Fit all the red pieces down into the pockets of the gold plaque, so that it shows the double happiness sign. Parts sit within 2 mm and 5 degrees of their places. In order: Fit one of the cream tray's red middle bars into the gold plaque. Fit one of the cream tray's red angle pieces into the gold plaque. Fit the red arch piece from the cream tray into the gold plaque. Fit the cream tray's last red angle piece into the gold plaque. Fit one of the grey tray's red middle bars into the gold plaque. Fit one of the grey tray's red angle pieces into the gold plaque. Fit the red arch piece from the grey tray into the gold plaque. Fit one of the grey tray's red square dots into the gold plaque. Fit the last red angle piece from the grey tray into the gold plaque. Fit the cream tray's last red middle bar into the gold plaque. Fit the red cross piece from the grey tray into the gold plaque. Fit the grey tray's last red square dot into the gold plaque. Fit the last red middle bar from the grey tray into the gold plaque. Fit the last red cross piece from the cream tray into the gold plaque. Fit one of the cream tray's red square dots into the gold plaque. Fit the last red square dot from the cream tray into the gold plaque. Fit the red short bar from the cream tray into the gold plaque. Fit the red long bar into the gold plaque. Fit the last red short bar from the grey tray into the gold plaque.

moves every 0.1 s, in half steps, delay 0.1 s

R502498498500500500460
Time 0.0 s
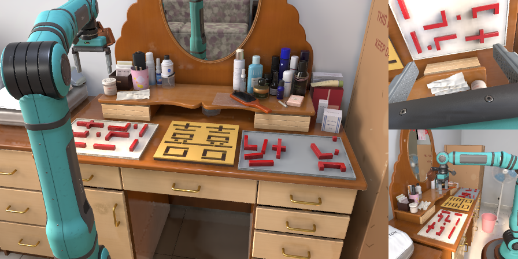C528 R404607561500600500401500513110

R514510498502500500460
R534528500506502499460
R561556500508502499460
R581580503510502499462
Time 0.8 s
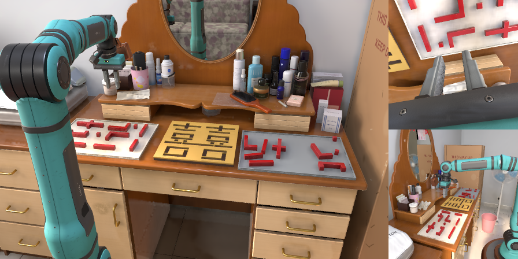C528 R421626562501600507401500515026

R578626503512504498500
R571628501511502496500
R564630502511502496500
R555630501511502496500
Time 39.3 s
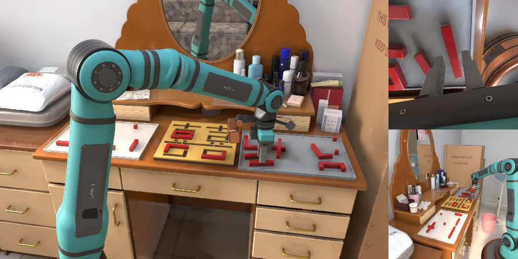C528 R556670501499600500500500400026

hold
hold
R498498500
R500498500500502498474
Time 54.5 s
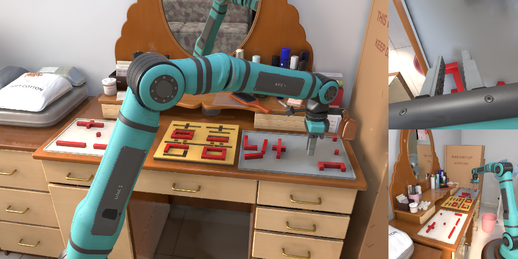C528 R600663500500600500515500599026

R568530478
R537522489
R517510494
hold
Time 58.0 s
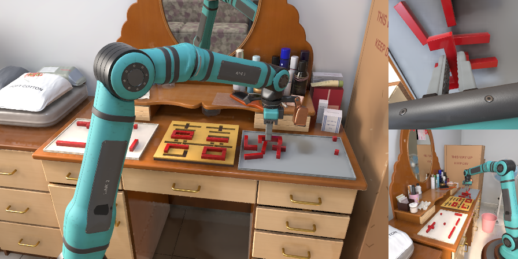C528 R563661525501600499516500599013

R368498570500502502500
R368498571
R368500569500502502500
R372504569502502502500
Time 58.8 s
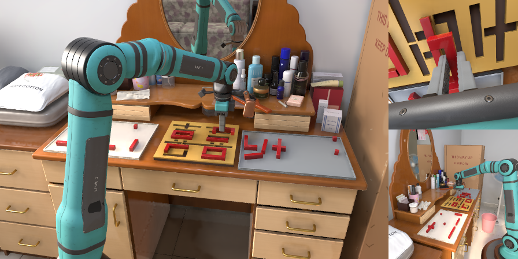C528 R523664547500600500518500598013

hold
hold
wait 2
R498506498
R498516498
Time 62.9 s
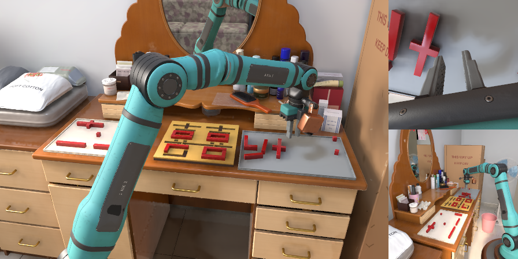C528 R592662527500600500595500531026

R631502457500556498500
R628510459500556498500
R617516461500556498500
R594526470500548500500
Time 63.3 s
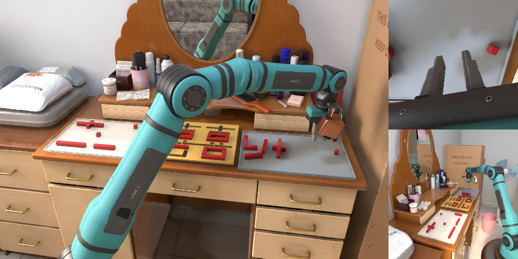C528 R614662520500600500600500499026

R566530478500536500500
R537522488
R517510492500510498500
hold
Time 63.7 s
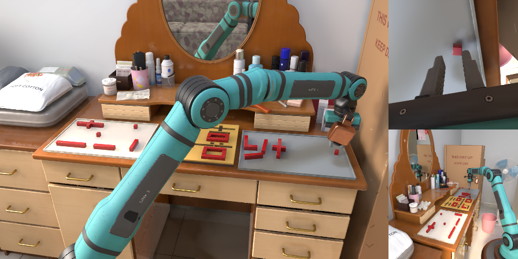C528 R627667517499600500597501477026

hold
hold
R498498499500512500500
R498500501500526500500
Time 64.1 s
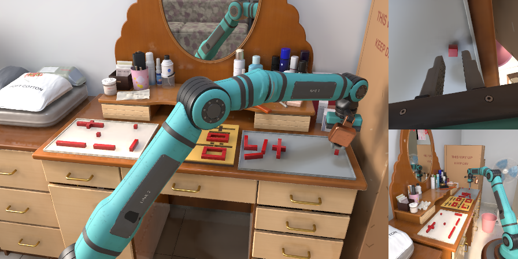C528 R628668516500600500597500475026

R498500501500538500500
R498502501500540500500
R497510499500528500500
R499520498500516500500
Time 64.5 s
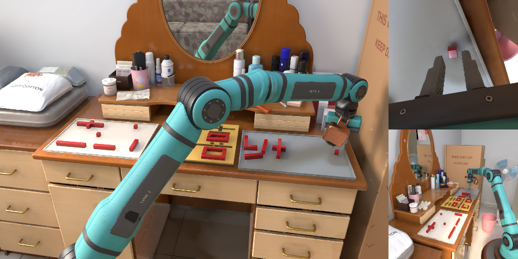C528 R628669516500600500590500457026

R499524498
R499520498
R497510499
hold
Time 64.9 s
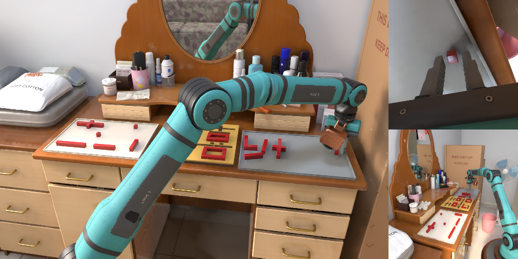C528 R628673516500600500588500453026

hold
R499498498500500500474
hold
hold
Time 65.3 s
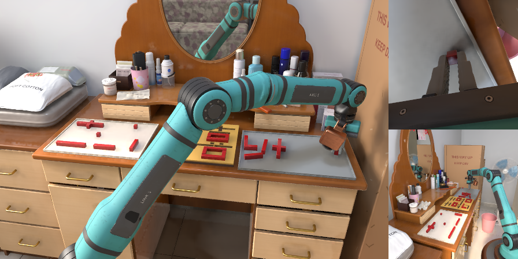C528 R628673516500600500588500453013

hold
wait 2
R497474499
R493452499
R466434505502496499500
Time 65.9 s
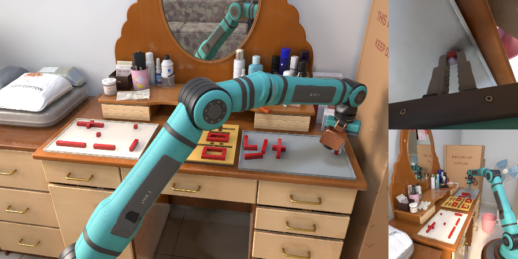C528 R628672516499600500588500453013

R432432509502492499500
R395446515500490500500
R372464519500490500500
R359482521500490500500
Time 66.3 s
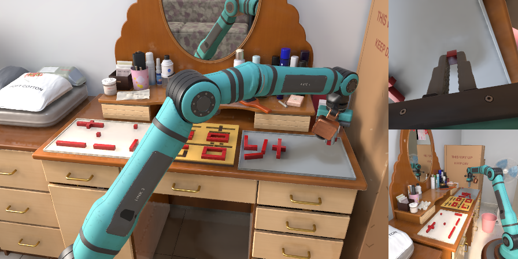C528 R617662518500600500590500456013

R356492523500488500500
R353494522500488500500
R352496522500488500500
R353496521501490502500
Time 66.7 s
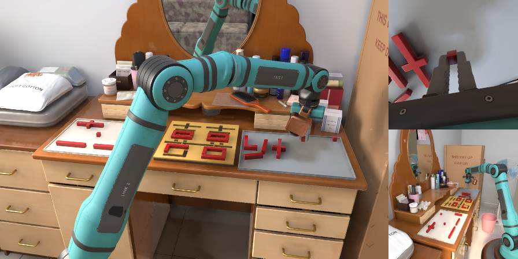C528 R594661522501600500592499462013

R354496522501490502500
R354496522501488502500
R355496522500488500500
R353496522500488500500
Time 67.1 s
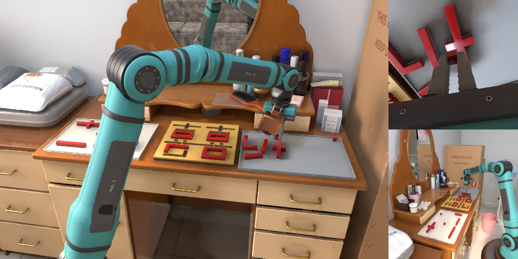C528 R571661526500600500595500468013

R354496523500490500500
R354498523501490502500
R354500523501490502500
R359506522501488502500
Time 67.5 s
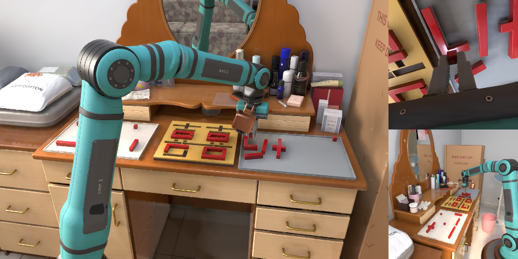C528 R547661530501600500596499473013

R366512519501488502500
R390520515500488502500
R420526510500490502500
R454520506
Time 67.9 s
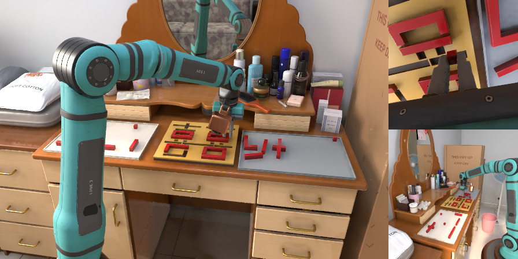C528 R527664533500600500598500480013

hold
hold
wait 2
R498508498
R498516498
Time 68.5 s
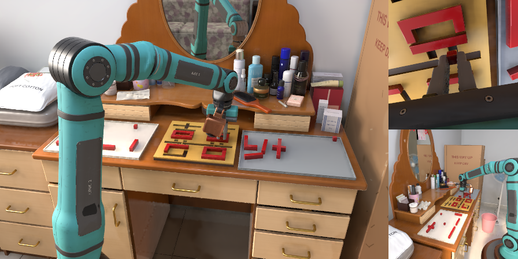C528 R523666534500600500598501481013

R498524498
R500522498
R500522498
R498518498
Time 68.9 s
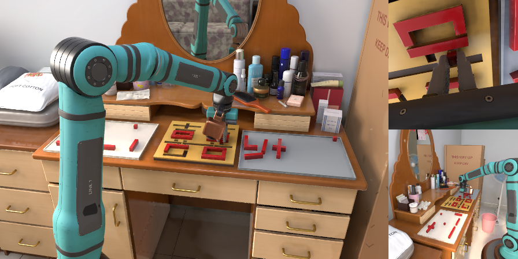C528 R523669534500600500598500481013

R498512498
hold
hold
R498500498500500500513
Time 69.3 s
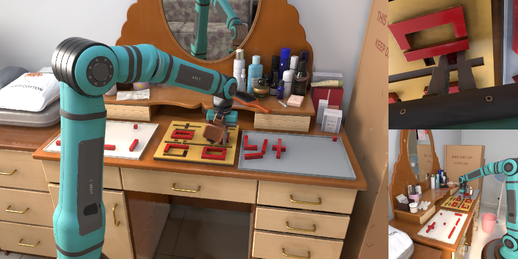C528 R523672534500600500598500481013

hold
R498496500
hold
hold
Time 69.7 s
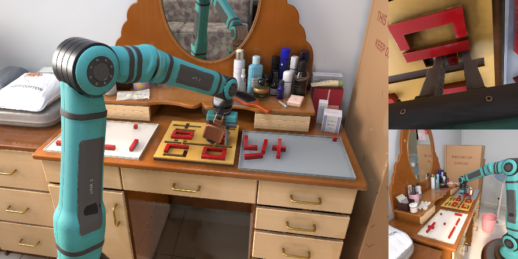C528 R523672534499600500598501481026

R500496498
hold
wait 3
R498480498
R504464499
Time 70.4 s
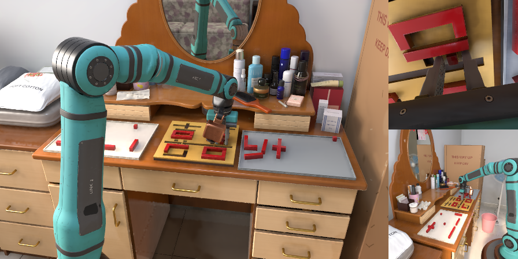C528 R523672534500600500598500481026

R531456502500498498500
R564460504500496500500
R593478509500494500500
R605492510
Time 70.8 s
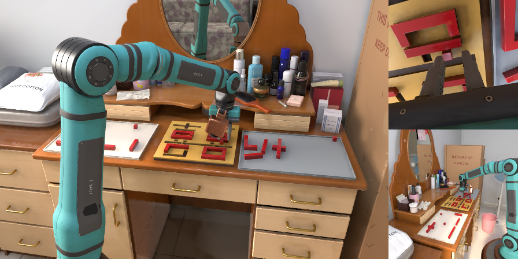C528 R527666534500600500598500482026

R592508507500496498500
R570514505500496498500
R539512502
hold
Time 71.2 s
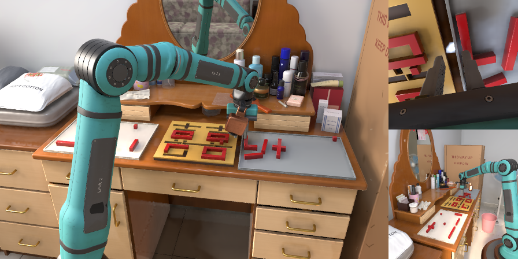C528 R543667536500600500599500485026

R504500499
hold
hold
R506500497
R512504498
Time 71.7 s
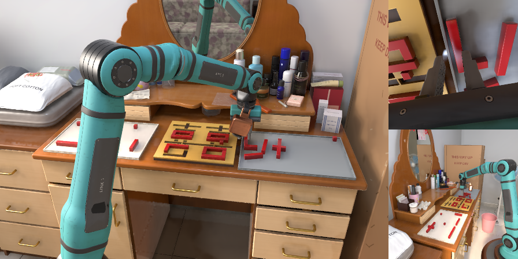C528 R545668536500600500599500486026

R514514498
R508524499
R502526498
R498522498
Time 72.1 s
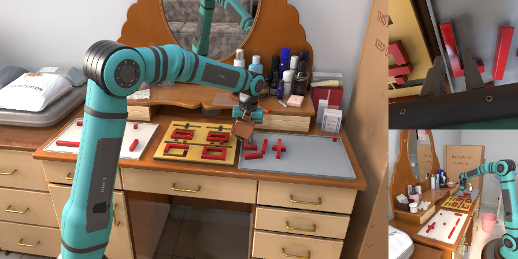C528 R547671536500600500599500486026

hold
R498504498
hold
R498498498500500500474
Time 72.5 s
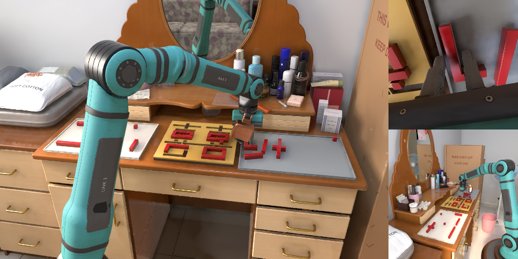C528 R547673536500600500599500486026

hold
hold
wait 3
R500474498
R493452497500498500500
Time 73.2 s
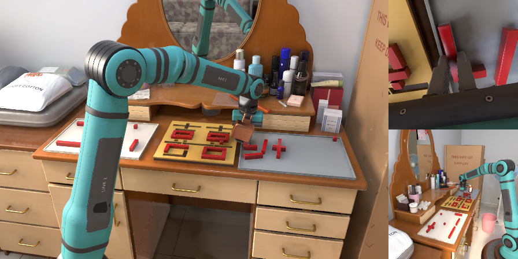C528 R547673536500600500599500486013

R468434488500482500500
R434432479500464500500
R399446468500442500500
R377464462500426500500
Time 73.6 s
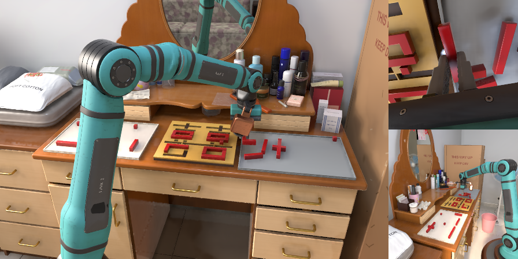C528 R543665535500600500600500493013

R365482458500416500500
R360492456500412500500
R358496456500410500500
R358498456499410502500
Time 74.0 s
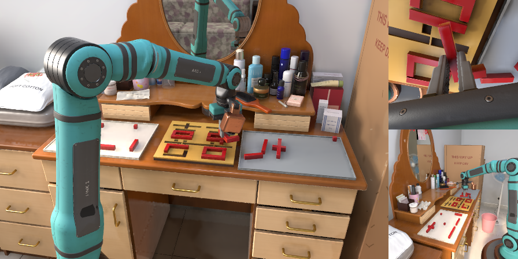C528 R523661528500600500593500536013

R360498456499410502500
R360500455499412502500
R364506458501412501500
R372514458501414502500
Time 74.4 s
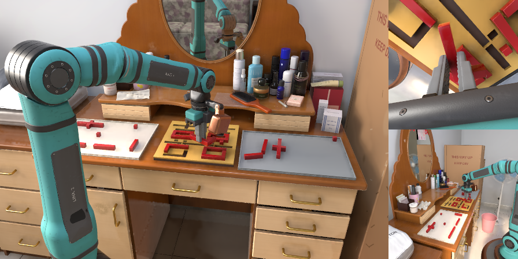C528 R500661522500600499564500577013

R396522467501426502500
R424526474500444500500
R455520486500466500500
hold
